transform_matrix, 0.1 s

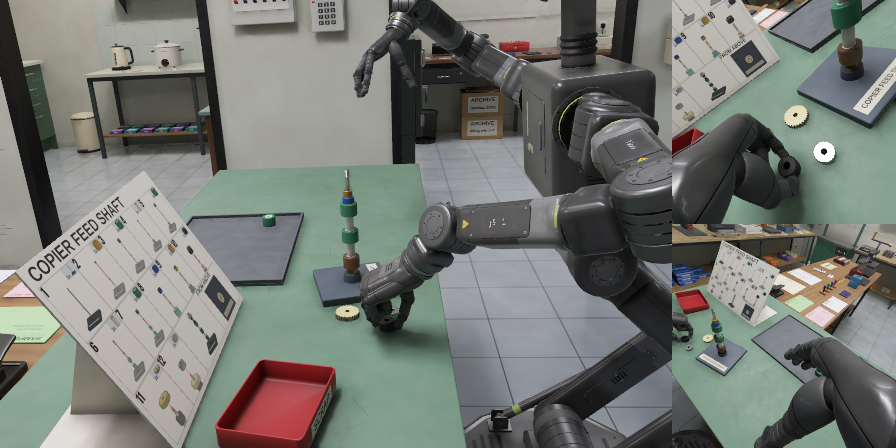R 374 -192 338, -16 39 -91, 92 39 0, 96, tips 15 -12 123, 21 106 124, 4 106 125, -13 107 122, -28 104 102. L 383 295 19, -2 -17 -98, -99 13 0, 12, tips 15 -28 124, 15 -66 125, 7 -45 62, -10 -43 55, -22 -42 51. Base. Camera 364 1199 540, 10 -93 -35, -99 -8 -6
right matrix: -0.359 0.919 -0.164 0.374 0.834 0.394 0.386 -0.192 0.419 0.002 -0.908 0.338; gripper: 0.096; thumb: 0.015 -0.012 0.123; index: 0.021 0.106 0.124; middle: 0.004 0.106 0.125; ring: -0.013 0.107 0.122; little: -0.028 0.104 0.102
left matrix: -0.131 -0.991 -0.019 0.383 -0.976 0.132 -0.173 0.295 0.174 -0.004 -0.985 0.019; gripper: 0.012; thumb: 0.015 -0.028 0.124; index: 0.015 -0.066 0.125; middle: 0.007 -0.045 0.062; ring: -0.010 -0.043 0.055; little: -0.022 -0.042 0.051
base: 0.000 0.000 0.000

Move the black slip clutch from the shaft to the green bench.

right matrix: -0.358 0.919 -0.165 0.374 0.834 0.394 0.387 -0.192 0.420 0.001 -0.907 0.338
left matrix: -0.130 -0.991 -0.018 0.383 -0.976 0.131 -0.172 0.294 0.173 -0.005 -0.985 0.017; gripper: 0.013; thumb: 0.015 -0.027 0.124; index: 0.015 -0.067 0.125; ring: -0.010 -0.043 0.056
